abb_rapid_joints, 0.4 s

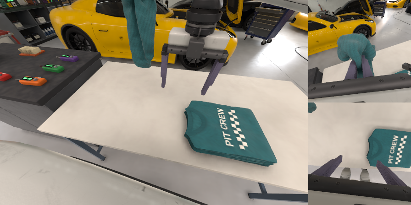R joints 111 10 -88 82 110 -98 73, 441 1 271, 0 0 -100, 0 -100 0, 128. L joints 131 47 -79 94 84 -83 41, 560 217 562, 84 -14 -53, -16 -99 1, 15. Torso joints 342. Base. Head 16 49. Camera 145 22 508, 63 18 -76, 28 -96 0
T_ROB_R: MoveAbsJ [111.4,10.3,-88.2,81.6,110.2,-98.4,73.2], vmax, fine, tool0;
T_ROB_R: g_MoveTo 128.0;
T_ROB_L: MoveAbsJ [130.9,47.3,-79.3,94.3,84.2,-83.3,41.0], vmax, fine, tool0;
T_ROB_L: g_MoveTo 14.8;
Set_torso [341.8];
Set_base [0.0,0.0,0.0];
Set_head [16.2,49.0];

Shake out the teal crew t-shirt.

T_ROB_R: MoveAbsJ [111.4,10.3,-88.2,81.7,110.2,-98.3,73.3], vmax, fine, tool0;
T_ROB_L: MoveAbsJ [134.5,45.6,-75.9,89.0,80.3,-76.4,37.3], vmax, fine, tool0;
T_ROB_L: g_MoveTo 7.9;
